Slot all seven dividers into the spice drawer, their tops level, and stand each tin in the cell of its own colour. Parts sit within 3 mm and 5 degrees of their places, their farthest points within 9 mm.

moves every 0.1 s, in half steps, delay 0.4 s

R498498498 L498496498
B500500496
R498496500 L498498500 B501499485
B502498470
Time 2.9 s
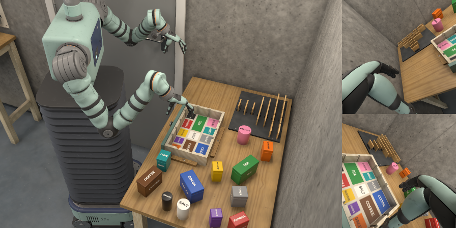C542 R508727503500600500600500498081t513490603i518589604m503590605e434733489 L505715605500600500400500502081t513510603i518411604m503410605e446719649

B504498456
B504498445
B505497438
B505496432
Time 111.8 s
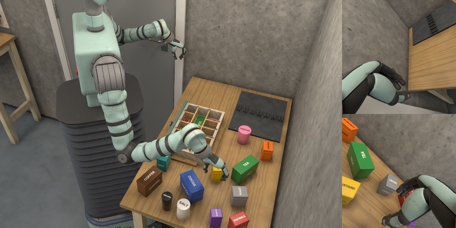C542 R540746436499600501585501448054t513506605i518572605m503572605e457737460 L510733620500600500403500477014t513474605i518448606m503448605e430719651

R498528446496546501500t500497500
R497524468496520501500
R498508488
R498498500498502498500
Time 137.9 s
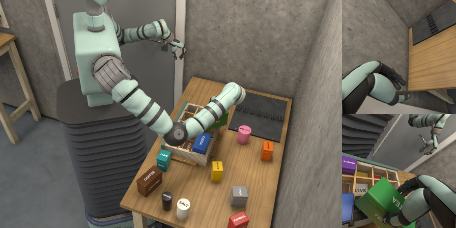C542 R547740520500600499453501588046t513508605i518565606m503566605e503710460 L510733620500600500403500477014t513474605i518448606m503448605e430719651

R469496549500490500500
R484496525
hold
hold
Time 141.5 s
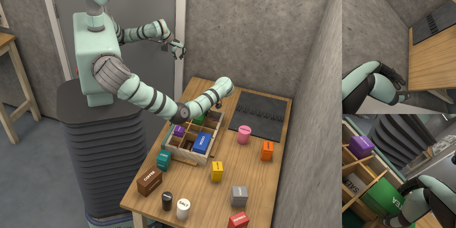C542 R535762543500600500407500538049t512505604i518567606m504567605e505714488 L510733620500600500403500477014t513474605i518448606m503448605e430720651

R514478409500530500500t500491500m500513500e487508417
R516490398500552502500t500496500e468518410
R518496394500570502500e453522404
R518498396500584500500e439524406
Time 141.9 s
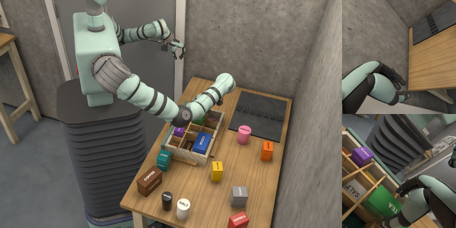C542 R536753537501600501408501539061t512501605i518574606m504574605e507712482 L510733621500600500403500477014t513474605i518448606m503448605e430719651

R518498396500590500500e429522412
R518498396500588502500e427518422
R516498396498588502500e425516435
R516498396498590500500
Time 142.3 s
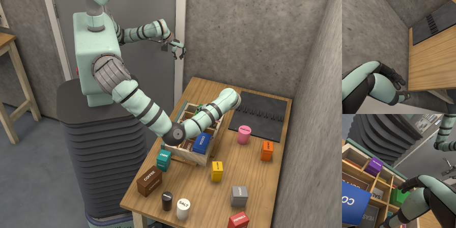C542 R540752515501600501434500575077t512495605i518584606m504584605e500715462 L510733620500600500403500477014t513474605i518448606m503448605e430719651

R518498396500588500500
R518498396500588500500e432510466
R516498398498588500500e436512478
R516498398498588500500e445510484
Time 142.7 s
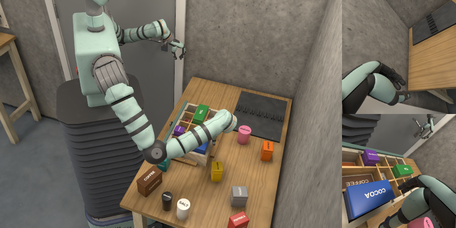C542 R544752492500600500498500600077t512495605i518584606m504584605e483719444 L510733620500600500403500477014t513474605i518448606m503448605e430720651

R516498398500580498500
R517500400500570498500
R519500400498548500500
R518500398498526500500e504488487
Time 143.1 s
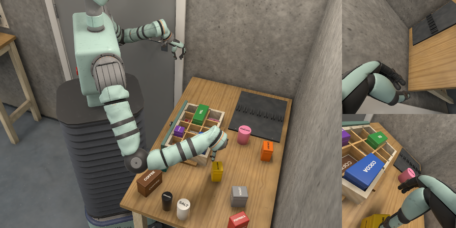C542 R548752471499600500555500583077t512495605i518584606m504584605e468721435 L510733620500600500403500477014t513474605i518448606m503448605e430719651

R516498398498512500500e514484488
R517498400e522478484
R517498400e532472485
R519498400
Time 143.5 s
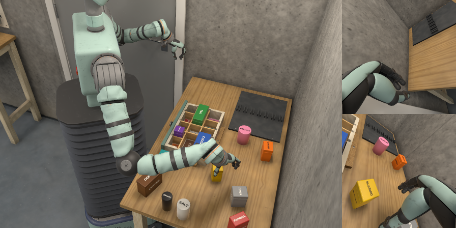C542 R552752445500600500590500543077t512495605i518584606m504584605e461721432 L510733620500600500403500477014t513474605i518448606m503448605e430719651

R519502400
R516508406
R511516431
R508520458
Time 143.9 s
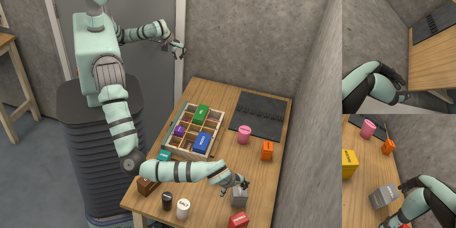C542 R556752421500600500592500539077t512495605i518584606m504584605e465716429 L511733620500600500403500477014t513474605i518448606m503448605e430720651

R503512483
R500502498
hold
hold
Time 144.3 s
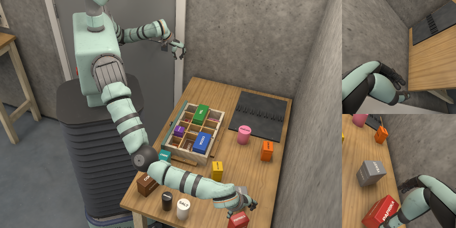C542 R560755403500600501592500540077t512495605i518584606m504584605e476708427 L511733620500600500403500477014t513474605i518448606m503448605e430719651

hold
hold
R499496504
R497496507
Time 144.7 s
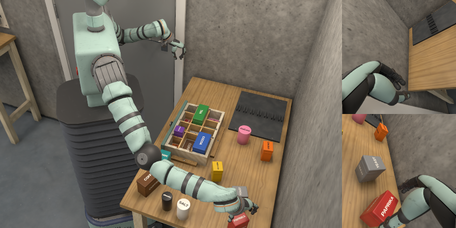C542 R560756401500600500592500540077t512495605i518584606m504584605e479707428 L510733620500600500403500477014t513474605i518448606m503448605e430719651

hold
hold
hold
R500512502
R500528502t500502500i500498500m499497500
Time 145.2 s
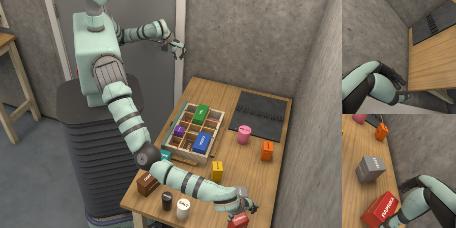C542 R560756402500600500592500540077t512495605i518584606m504584605e478707428 L511733620500600500403500477014t513474605i518448606m503448605e430719651

R498532500t500504500i500496500m499495500
R498526500t500504500i500496500
R498514502t500503500i500496500m500496500
Ri500499500m500499500
Rt500506501i500496501m500497500
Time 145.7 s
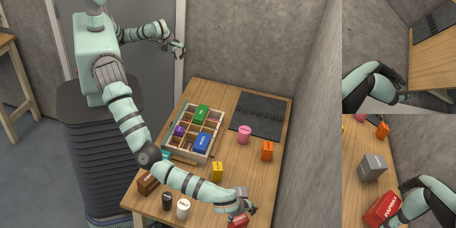C542 R560759402500600500592500540077t512495605i518584606m504584605e479708429 L510733620500600500403500477014t513474605i518448606m503448605e430719651

Rt500503500i500497500m500497500
Rm500495500
Rt500496499i500499499m500495500
Ri500498499m500495500
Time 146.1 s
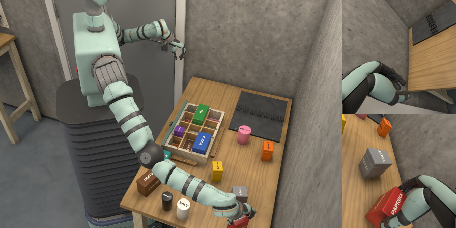C542 R560764402500600500592500540067t513499605i518579606m503579605e481708430 L511733620500600500403500477014t513474605i518448606m503448605e430719651

Ri500497500m500501500
Ri500495500m500502500
Ri500495500
Ri500495500
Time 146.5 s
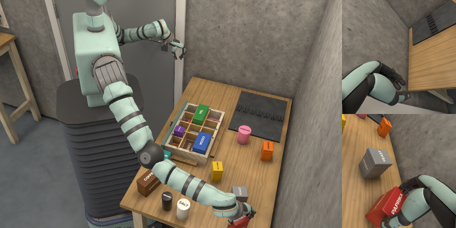C542 R560764402500600500592500540062t513500605i518575606m503574605e481708430 L511733620500600500403500477014t513474605i518448606m503448605e430719651

Rt500505501i500499500m500498500
Rt501511501i500496500m500496500
Rt501517501i500493500m500494500
hold
Ri500490499m500496499
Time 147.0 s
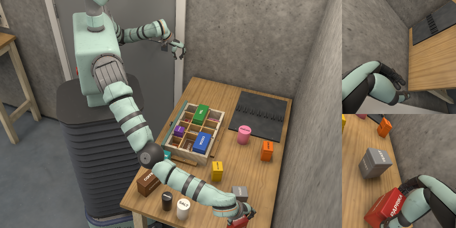C542 R560764402500600500592500540063t512498604i518570605m503575605e481708430 L510733620500600500403500477014t513474605i518448606m503448605e430719651

Ri499489499
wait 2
R498474500
R498448500
R496426501
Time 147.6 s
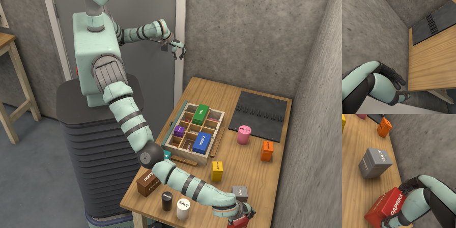C542 R560764402500600500592500540058t513501605i518571605m503572605e481708430 L511733620500600500403500477014t513474605i518448606m503448605e430719651

R497412507
R490416526
R484428551
R476454579502498500500
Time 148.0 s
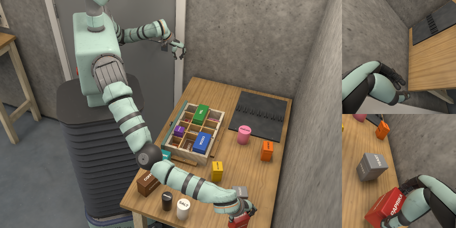C542 R560757402500600500592501540058t513501605i517571605m503572605e479708428 L511733620500600500403500477014t513474605i518448606m503448605e430719651

R469478598502494500500e454530501
R468490604502488500500t499514500e461532508
R468496606502484500500
R466498607502480500500
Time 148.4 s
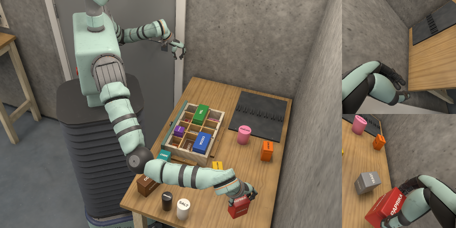C542 R558741410500600499592501540058t513501605i517571605m503572605e472706424 L510733620500600500403500477014t513474605i518448606m503448605e430719651

R466498607502476500500
R468498606502476502500e492518513
R468498606502478502500e497518517
R468498606502476500500e500516514
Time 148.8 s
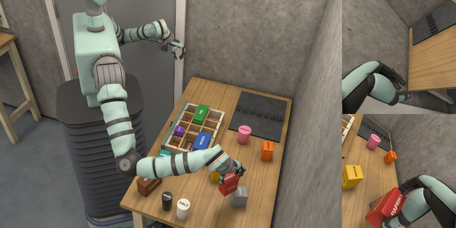C542 R552740432500600499587500548058t512501605i517571605m503572605e463712424 L510733620500600500403500477014t513474605i518448606m503448605e430720651

R468498606502476500500e506516515
R468498606502478502500e511516519
R468496606502478500500t502513500e518514522
R468496606502476500500e522514525
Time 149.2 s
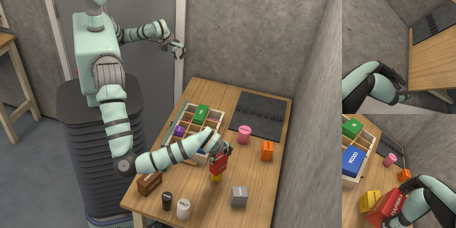C542 R545740456500600499578501563058t511501605i517571605m503572605e460716427 L511733620500600500403500477014t513474605i518448606m503448605e430719651

R466498607502476502500e527516528
R468498606502476500500e532516533
R468498606502476500500e536518539
R468496606500478500500e539518544
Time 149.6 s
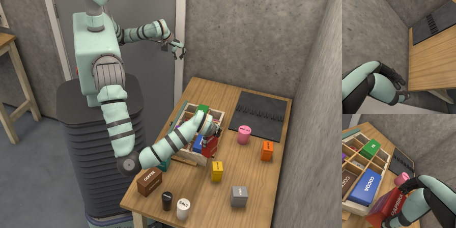C542 R538740479500600499566500575058t512501605i517571605m503572605e462719430 L510733620500600500403500477014t513474605i518448606m503448605e430719651

R468496606500478500500e540518550
R468496606502480500500e539518557
R468498606502484500500e536518563
R468498604502488500500e533518570
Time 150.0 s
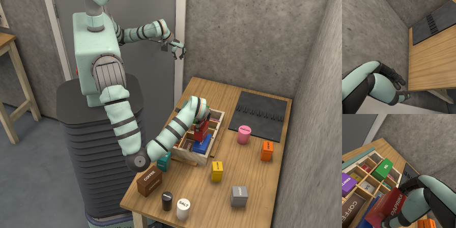C542 R531740503500600499551501586058t512501605i517571605m503572605e469723437 L510733620500600500403500477014t513474605i518448606m503448605e430719651

R469496600502492500500e527516571
R476496579e520512560
R482496555e511508545
R488496528
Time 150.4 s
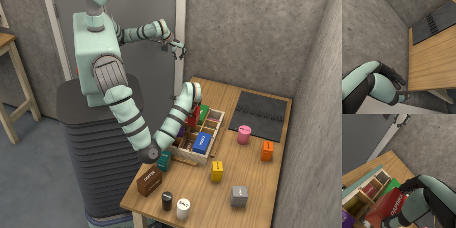C542 R525740526500600499539501592058t512501605i517571605m503572605e477727450 L510733620500600500403500476014t513474605i518448606m503448605e430719651

hold
hold
hold
hold
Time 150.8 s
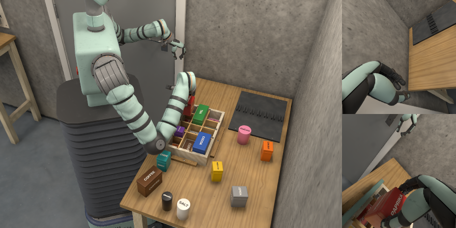C542 R521741542500600499537501593058t512501605i517571605m503572605e482730463 L510733620500600500403500477014t513474605i518448606m503448605e430719651

hold
R498498498
R499498496
hold
hold
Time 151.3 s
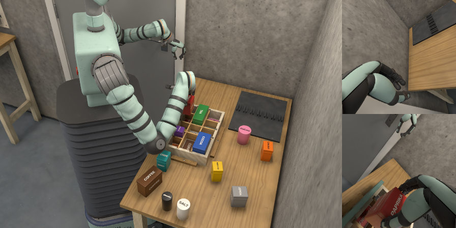C542 R520740542500600500537500593058t512501605i517571605m503572605e482730464 L510733620500600500403500477014t513474605i518448606m503448605e430719651

hold
R498506500500500502500
R498516500t500513500i500490499m500497500
R498522500498500502500
R500528500498500502500
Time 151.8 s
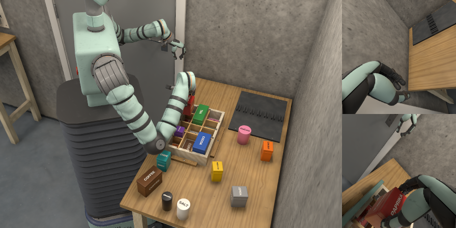C542 R520740542500600500537500593058t512501605i517571605m503572605e482730463 L510733620500600500403500477014t513474605i518448606m503448605e430719651

R500536500
R498544500
R498546498e472516504
R498546498e472514504
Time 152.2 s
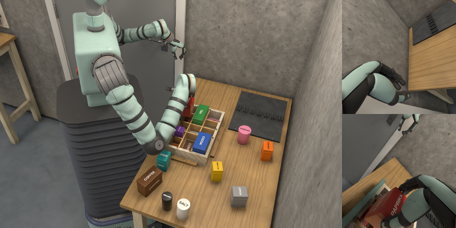C542 R520744542499600499537501593058t512501605i518571605m503572605e481730463 L510733620500600500403500477014t513474605i518448606m503448605e430719651

R498540498e478510503
R498532498
R498516498
R500502498
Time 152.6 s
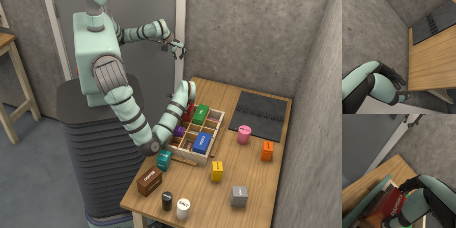C542 R520753543498600499537502593058t512501604i518570605m503572605e476733464 L510733620500600500403500477014t513474605i518448606m503448605e430720651

hold
hold
hold
hold
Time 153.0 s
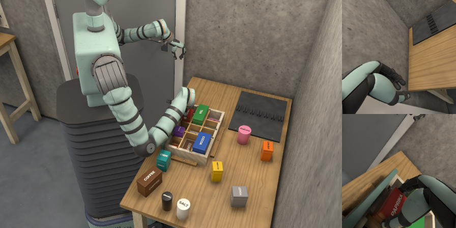C542 R520762542498600499537502593058t512501604i518570605m503572605e472735464 L510733620500600500403500477014t513474605i518448606m503448605e430720651

R498498500
R498502500t501510500i500493500m500498500
Rt500503500i500498500m500499500
R500496498t500499500i500501500m500501500
Rt500499500i500501500m500502500
R498494498t500498500i500502500m500502500
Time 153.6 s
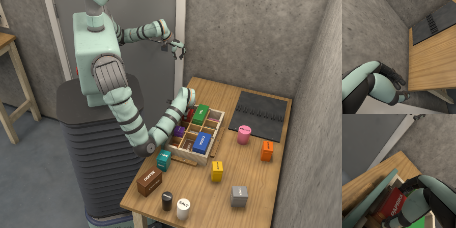C542 R521762543498600499537502593058t512501604i518570605m503572605e472735464 L510733620500600500403500477014t513474605i518448606m503448605e430720651

R498476498t500498500i500503500m500503500
R501456496t500495500i500507500m500507500
R524452484t501496500i500508500m500507500
R548458470500504500500t501505500i500499500m501499500
R568474455500514500500t501506500
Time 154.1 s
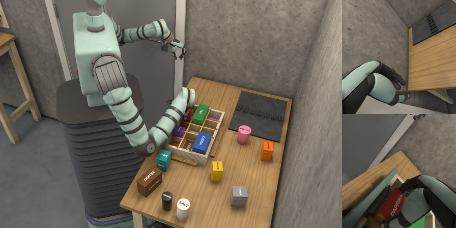C542 R521762543498600499537502593062t512498604i518572605m503573605e472735464 L510733620500600500403500477014t513474605i518448606m503448605e430720651

R581490447500526500500t500506500e519486489
R585496446500538500500t500505500m500498500e512494498
R583496446500546498500t500505500i500497500m500498500e511496502
R583498446500550498500t500503500i500499500m500499500
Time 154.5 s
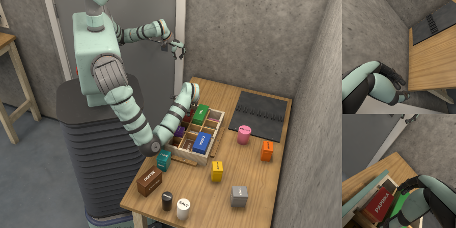C542 R526753539498600499538501592071t512495604i518579605m503579605e479731462 L510733620500600500403500477014t513474605i518448606m503448605e430720651

R585498446500552498500i500501500
R585498446499550496500i500501500
R585498446497550496500i500501500
R587496446498552498500
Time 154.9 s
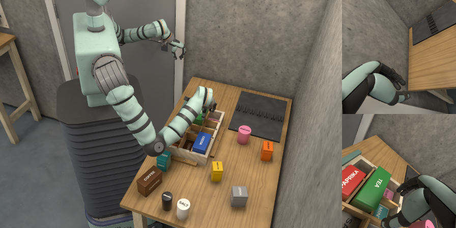C542 R545752528498600500561501579059t513503604i518574605m504575605e482729461 L510733620500600500403500477014t513474605i518448606m503448605e430720651

R585496448500552498500
R583498448497552496500
R583498446497552496500
R585498446498550498500
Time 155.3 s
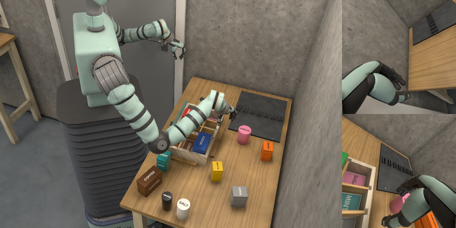C542 R564752516498600501587501550057t513504604i518574605m504574605e487727463 L510733620500600500403500477014t513474605i518448606m503448605e430720651

R585498446498548498500
R583502448497540496500
R577508451497530496500
R557514463498518498500
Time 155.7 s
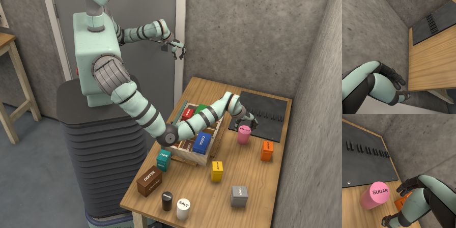C542 R583752504499600501599501513057t513504604i518574605m504574605e496722468 L510733620500600500403500477014t513474605i518448606m503448605e430720651

R535518476
R514512488
hold
R498496498500500498500
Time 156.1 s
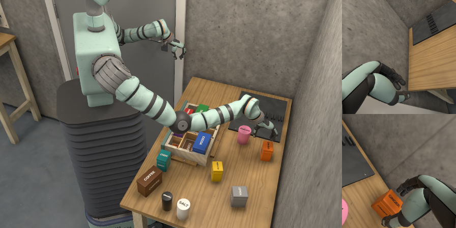C542 R602753492499600500598501483057t513504604i518574605m504574605e508710475 L510733620500600500403500477014t513474605i518448606m503448605e430720651

R498496500
R498500500
R498514500
R496528499t500504500i500497500m500497500
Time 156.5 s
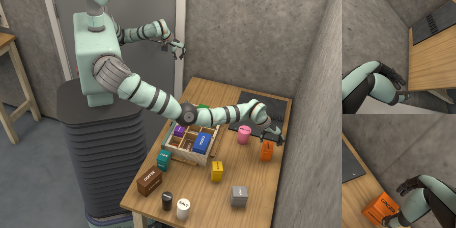C542 R607756489499600500598501480057t513504604i518574605m504574605e512704477 L510733620500600500403500477014t513474605i518448606m503448605e430720651

R496530499t500506500i500495500m500495500
R498526500i500495500
R498514500i500498500m500499500
Rt500508500i500495500m500498500
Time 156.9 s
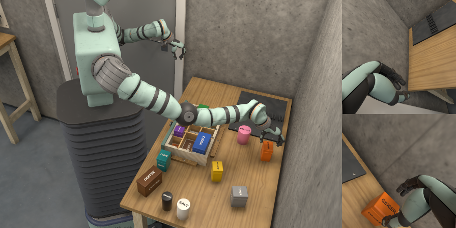C542 R607758489500600500598500480057t513504604i518574605m504574605e512704478 L510733620500600500403500477014t513474605i518448606m503448605e430720651

Rt500502500i500498500m500499500
R496496499t500506500i500496500m500497500
Rt500509499i500495499m500496499
Rt501512498i500493499m500496499
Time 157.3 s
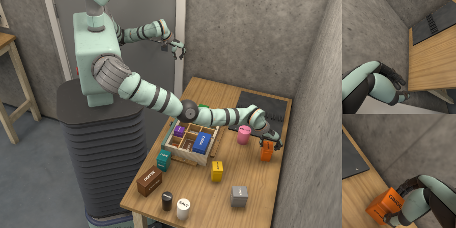C542 R607764489500600500598500480048t513510604i518569605m504570605e513703480 L510733620500600500403500477014t513474605i518448606m503448605e430720651

Rt501510498
Rt501512498i500490499m500494499
hold
hold
